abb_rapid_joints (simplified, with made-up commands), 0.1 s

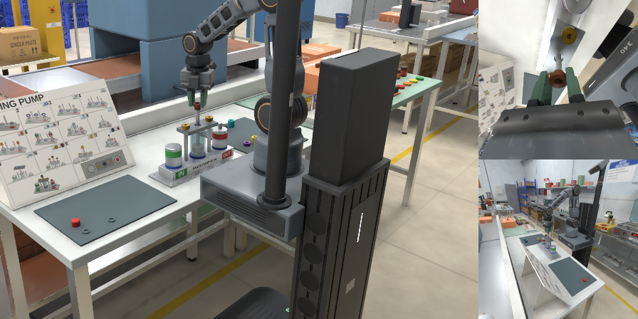R joints -2 -2 128 1 53 61, 378 12 221, 0 1 -100, -87 -50 0, 27. Torso joints 510. Base. Camera -704 1056 730, 59 -69 -43, -75 -66 4
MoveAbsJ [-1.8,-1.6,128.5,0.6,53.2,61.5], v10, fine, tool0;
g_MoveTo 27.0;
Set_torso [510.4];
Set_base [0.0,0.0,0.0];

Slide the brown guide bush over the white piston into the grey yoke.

MoveAbsJ [-1.8,0.6,130.1,0.6,49.4,61.4], v150, fine, tool0;
g_MoveTo 18.2;
Set_base [0.1,0.0,0.0];
